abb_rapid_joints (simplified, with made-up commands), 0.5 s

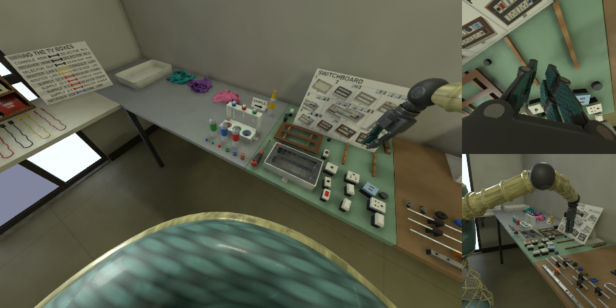R joints 128 53 39 95 -63 -71 -94, 756 -415 111, -5 9 -99, -86 -51 -1, 18. Torso joints 579. Base. Camera 123 22 602, 60 20 -77, 31 -95 0
MoveAbsJ [128.1,53.0,39.2,95.2,-62.6,-70.7,-93.9], v10, fine, tool0;
g_MoveTo 17.6;
Set_torso [578.6];
Set_base [0.0,0.0,0.0];

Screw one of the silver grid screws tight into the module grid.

MoveAbsJ [120.7,52.1,41.9,75.5,-60.0,-77.9,-127.7], v300, fine, tool0;
